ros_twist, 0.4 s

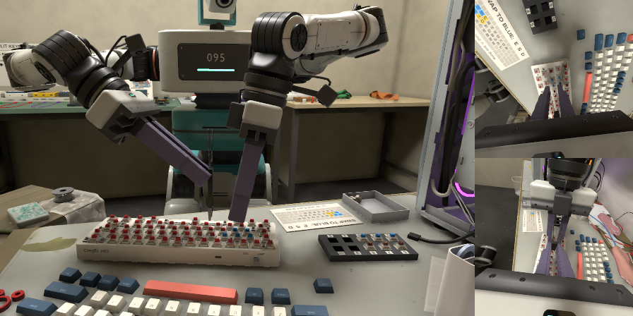R 578 0 117, 10 76 -64, 100 -6 8, 14. L 586 56 63, 7 -21 -98, 99 -6 8, 20. Base. Camera 1025 47 270, -96 2 -27, 1 100 1

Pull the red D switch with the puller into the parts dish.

right_twist: {linear: {x: 0.004, y: 0.045, z: -0.026}, angular: {x: 0.00, y: 0.00, z: -0.01}}
right_gripper: {position: 0.000}
left_twist: {linear: {x: 0.001, y: 0.011, z: 0.004}, angular: {x: -0.50, y: 0.02, z: -0.03}}
left_gripper: {position: 0.028}
cmd_vel: {linear: {x: 0.000, y: 0.000}, angular: {z: 0.000}}
